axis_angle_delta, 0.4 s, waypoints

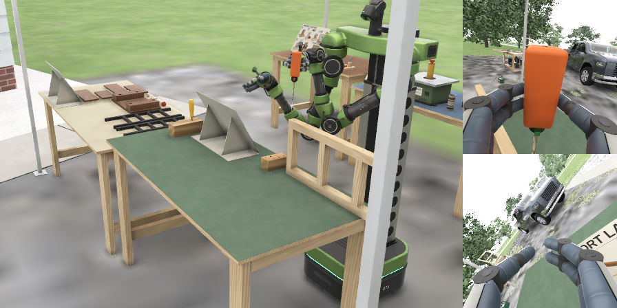R 535 -338 1168, 97 21 -6, 11 -70 -71, 12, tips 0 -15 146, 12 14 147, -12 14 147. L 498 -21 1318, 70 71 -5, 72 -70 4, 35, tips 0 27 145, 12 -25 146, -12 -25 145. Base. Camera 1955 1692 1815, -51 -77 -38, -84 55 0

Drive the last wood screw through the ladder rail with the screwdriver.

right position: 0.0 0.0 0.0; rotation: -0.35 -0.75 0.56 0.1; gripper: 1.3; thumb: 0.0 0.0 0.0; index: 0.0 0.1 0.0; middle: 0.0 0.0 0.0
left position: -0.3 0.3 -1.5; rotation: -0.29 0.66 0.69 6.5; gripper: 2.0; thumb: 0.0 -3.4 -1.4; index: 0.0 3.1 -1.3; middle: 0.0 3.1 -1.4
base: 0.0 0.0 0.0
